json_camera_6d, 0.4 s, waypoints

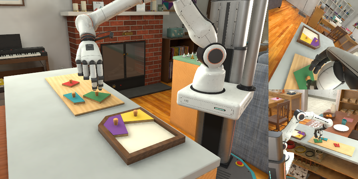R -169 -23 950, 1 94 34, 22 32 -92, 31, tips 21 40 176, 33 92 178, 8 93 178, -14 57 94, -31 55 85. Camera 369, -1 -94 -34
{"arm": {"position": [-0.169, -0.023, 0.950], "rotation": [0.974, -0.084, 0.208, 0.224, 0.324, -0.919], "gripper": 0.031, "thumb": [0.021, 0.040, 0.176], "index": [0.033, 0.092, 0.178], "middle": [0.008, 0.093, 0.178], "ring": [-0.014, 0.057, 0.094], "little": [-0.031, 0.055, 0.085]}}

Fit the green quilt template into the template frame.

{"arm": {"position": [-0.170, 0.000, 0.959], "rotation": [0.976, -0.083, 0.201, 0.217, 0.324, -0.921], "gripper": 0.019, "thumb": [0.021, 0.047, 0.176], "index": [0.033, 0.086, 0.178], "middle": [0.008, 0.085, 0.178], "ring": [-0.014, 0.057, 0.094], "little": [-0.030, 0.055, 0.085]}}
